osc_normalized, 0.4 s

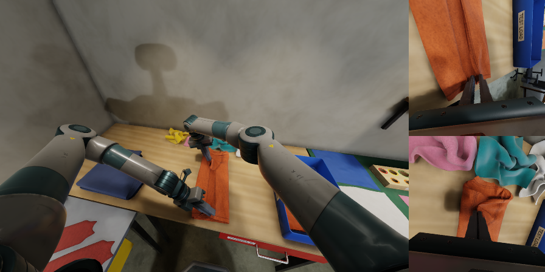R 669 77 40, -1 -34 -94, 0 -94 34, 2. L 376 27 30, 0 -64 -77, 0 -77 64, 13. Base. Camera 140 16 676, 75 12 -65, 16 -99 0

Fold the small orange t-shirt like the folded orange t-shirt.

[0.006, 0.056, 0.050, 0.021, -0.003, -0.002, 0.52, 0.003, 0.062, 0.070, 0.011, 0.004, 0.000, 0.59, 0.000, 0.000, 0.000]
